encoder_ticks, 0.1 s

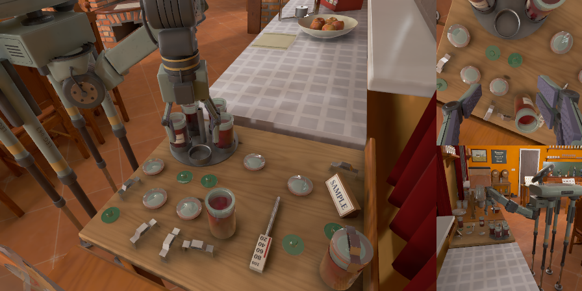R joints -43 114 71 102 -118 -103 -3, 654 -108 182, -1 0 -100, 90 45 -1, 78. Torso joints 541. Base. Camera 888 -457 504, -34 67 -66, 91 40 -7
1558,3342,2851,3209,703,879,2017,78,541,0,0,2048

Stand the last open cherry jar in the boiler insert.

1656,3337,2904,3111,744,885,2053,78,541,0,0,2048
